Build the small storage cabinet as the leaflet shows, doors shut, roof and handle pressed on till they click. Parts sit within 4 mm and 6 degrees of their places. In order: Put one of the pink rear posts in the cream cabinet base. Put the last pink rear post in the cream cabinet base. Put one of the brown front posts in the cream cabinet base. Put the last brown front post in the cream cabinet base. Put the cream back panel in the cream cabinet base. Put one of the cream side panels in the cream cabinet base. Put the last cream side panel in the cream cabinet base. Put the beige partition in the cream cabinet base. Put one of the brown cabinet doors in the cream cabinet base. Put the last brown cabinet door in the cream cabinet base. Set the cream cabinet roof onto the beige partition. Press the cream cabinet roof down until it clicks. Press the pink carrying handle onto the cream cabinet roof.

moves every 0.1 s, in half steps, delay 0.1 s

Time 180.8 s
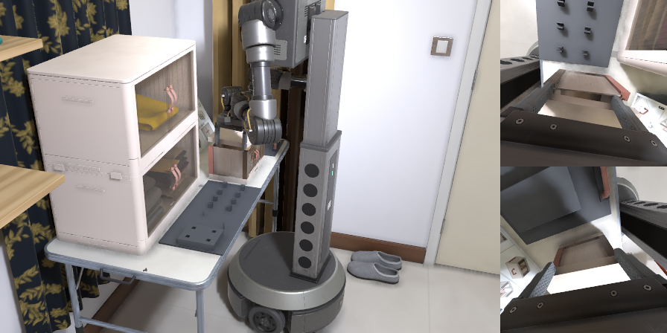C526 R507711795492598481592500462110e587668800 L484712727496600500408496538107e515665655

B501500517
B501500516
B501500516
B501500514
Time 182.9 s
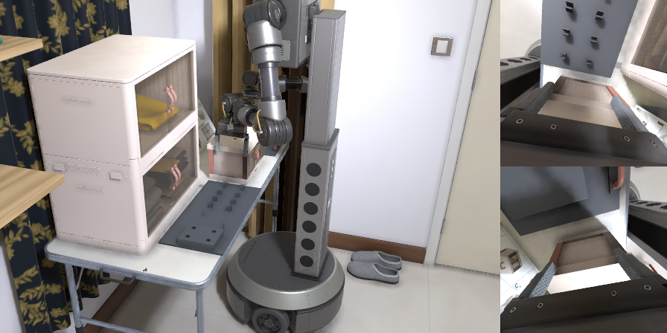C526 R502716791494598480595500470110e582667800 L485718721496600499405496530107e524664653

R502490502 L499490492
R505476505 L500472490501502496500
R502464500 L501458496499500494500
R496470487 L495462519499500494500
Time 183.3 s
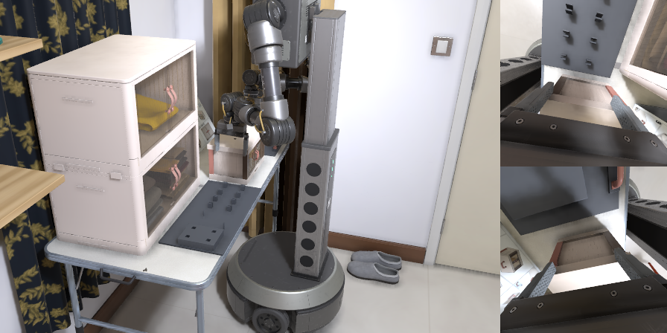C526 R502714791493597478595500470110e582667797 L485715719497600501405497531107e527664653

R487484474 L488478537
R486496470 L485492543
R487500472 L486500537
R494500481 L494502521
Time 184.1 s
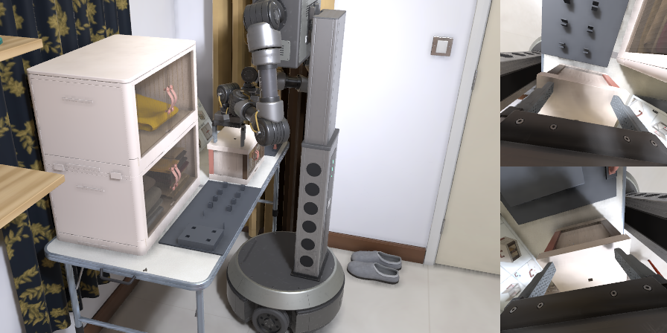C526 R500709785493597478595500469110e580668801 L482710728500600500405500531107e522668662

hold
hold
R500508500 L500510502500498498500
R500516500500498500500 L501518504
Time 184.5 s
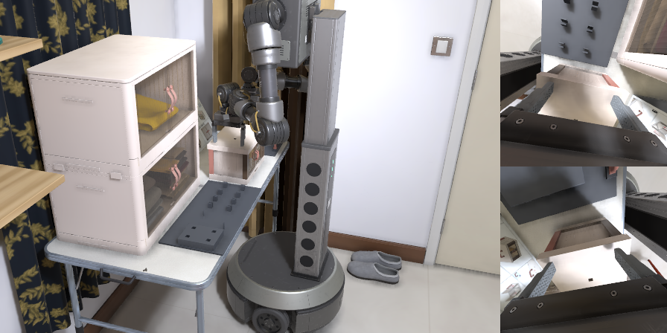C526 R500710785493597478595500469110e580668801 L482710728500600500405500531107e522668662

R500516500 L501516504
R500512500 L500512502
R500514502500500500500 L500512500
R500516502 L500516500
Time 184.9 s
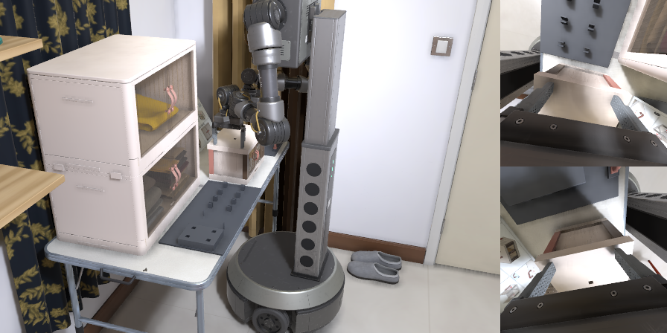C526 R500711785493597478595500470110e580667799 L482712729500600500404500529107e522668663

R500518500
R500514500
R500510500 L500510500
R500506500 L500504500
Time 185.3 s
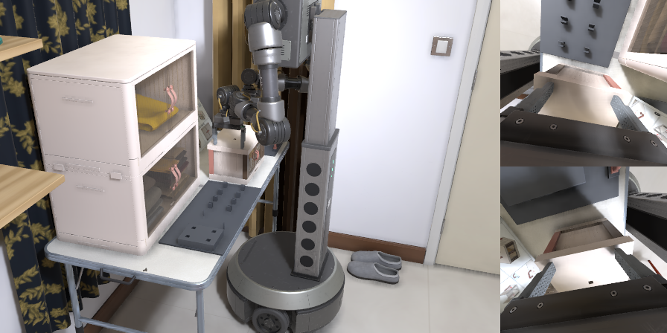C526 R500712785493597477595500470110e580667798 L482712729500600500404500529107e522668663

R500500500 L500500500
R500496500 L500494500
R500490500 L500490500
R500486500 L500486500
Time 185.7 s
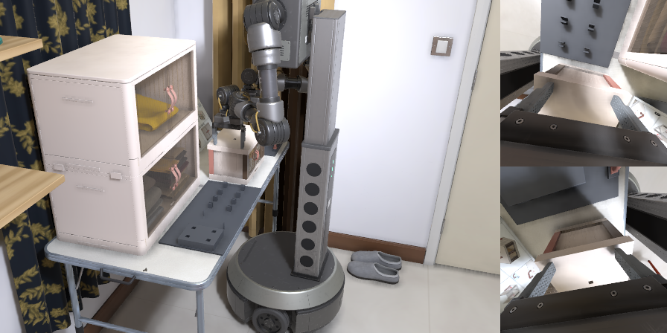C526 R500712785493597477595500470110e580668799 L482712729500600500404500530107e522668663

R500486500 L500486500
R500488500 L500488500
R500488500 L500490500
R500490500 L498490500
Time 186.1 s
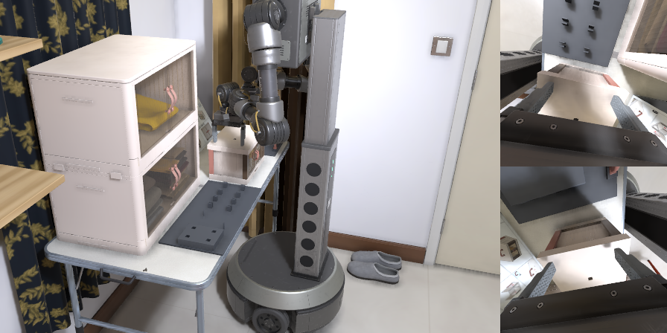C526 R500709785493597477595500470110e579668801 L482709729500600500405500530107e522668663

hold
L500498500
hold
hold
B497500500
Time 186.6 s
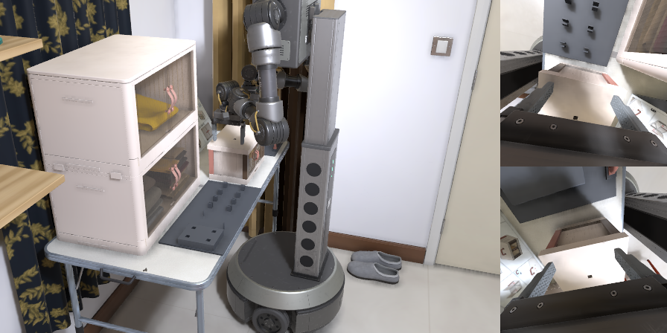C526 R500708785493597477595500470110e579668801 L482708729500600500405500530107e522668664

B487500496
L502500500 B474500490
R506498499 B460501484
B450501481
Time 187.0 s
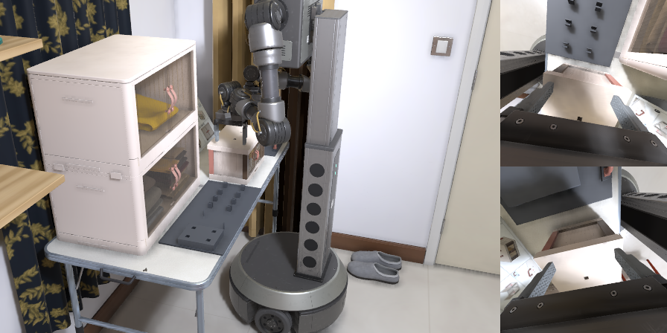C526 R504708784493597477595499469110e585668799 L486708728501600500405501531107e526668662

B442501479
B439501478
B437501476
R500500500 L498500500 B441501478
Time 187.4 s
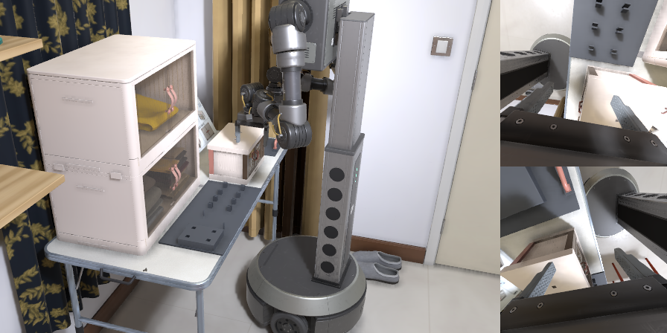C526 R530708778491597478593500463110e611668789 L509708723501600500407500537107e543668655

B447501480
B456501483
B467501488
B480500494
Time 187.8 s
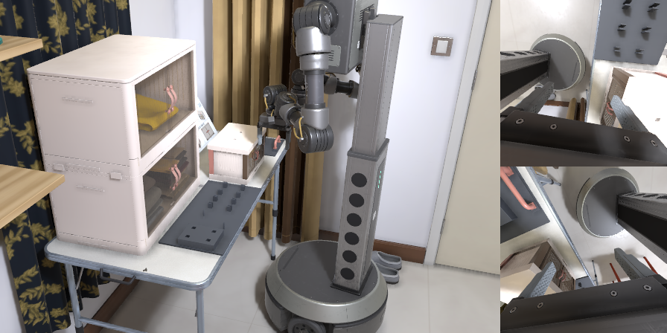C526 R555707771489597479590500457110e635668777 L529708718500600500409500542107e559668648

hold
hold
hold
hold
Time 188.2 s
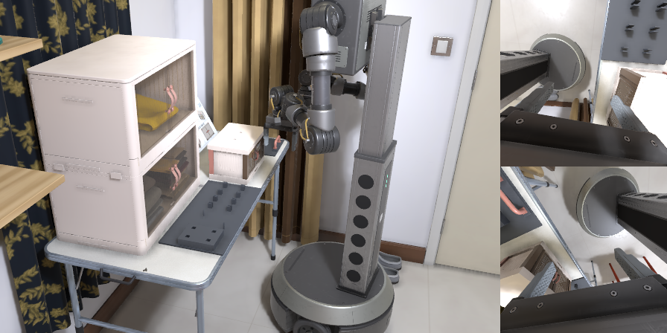C526 R559707769489597479590500456110e640668774 L533708716500600500410500543107e563668646

hold
R495510517511498504491 L502508489500512500500
R483522540520498511477 L498522480502526500500
R474532560527498513500 L495532474502536502500
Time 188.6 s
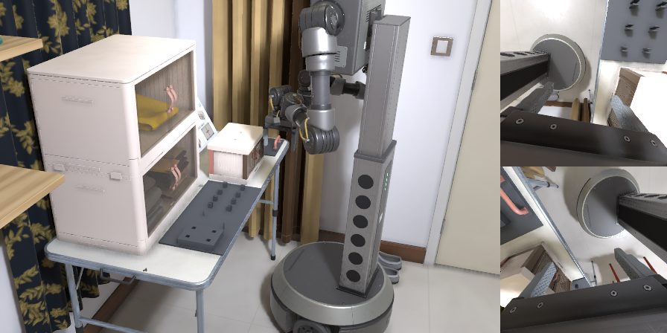C526 R558708770489598481590502457110e640668776 L533709716500600500411500546107e563668646

R472538570529496515463 L497536470500544502500
R469540579529494517500 L496540464500550502500
R468542583528494517477 L495542460500552502500
R467542587521494517500 L497542460500554500500
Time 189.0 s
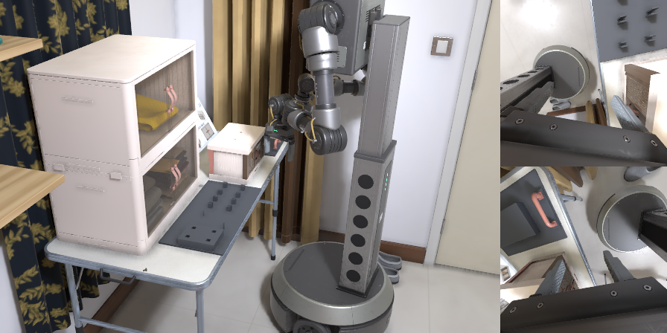C526 R552716784478598501590520462071e640668797 L532716709500600501429499571107e569666641

R465542588517492515486 L495542462500552500500
R466540581511492514500 L496538466500548500500
R471538576506492511492 L497532472500540502500
R479538565501492508500 L498524478500532502500
